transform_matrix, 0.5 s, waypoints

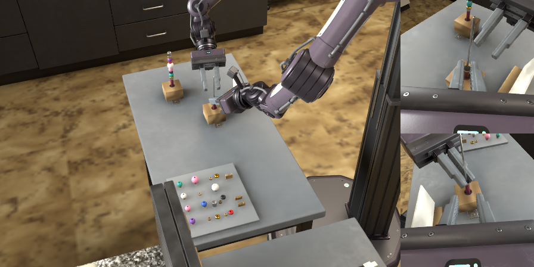R 461 -80 86, -9 86 -50, 99 10 0, 30. L 452 -20 78, 62 -60 -50, -70 -72 0, 10. Base. Camera 450 1227 1067, 3 -74 -67, -100 0 -5
right matrix: -0.053 0.995 -0.089 0.461 0.495 0.103 0.863 -0.080 0.867 0.002 -0.498 0.086; gripper: 0.030
left matrix: 0.357 -0.696 0.622 0.452 -0.348 -0.718 -0.603 -0.020 0.867 -0.001 -0.499 0.078; gripper: 0.010
base: 0.000 0.000 0.000

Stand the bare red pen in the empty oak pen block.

left matrix: 0.357 -0.695 0.624 0.452 -0.351 -0.719 -0.600 -0.020 0.866 -0.005 -0.500 0.077; gripper: 0.028
